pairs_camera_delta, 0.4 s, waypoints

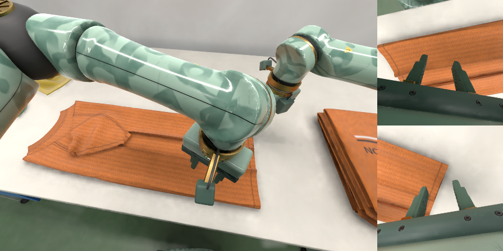R 209 -15 477, -7 63 78, 93 -25 28, 48. L 40 101 356, -7 59 80, -84 -47 27, 48. Base. Head 0 52. Camera 1237, 0 -62 -79

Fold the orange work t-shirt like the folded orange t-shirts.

R: position x=-14 y=+15 z=+12 rotation rx=-1.0 ry=+15.4 rz=+21.7 | L: position x=+100 y=+27 z=+4 rotation rx=+0.7 ry=-10.9 rz=-13.4 | base forward=+0 left=+0 turn_left=+0.0 | head pan=-0.1 tilt=+0.0
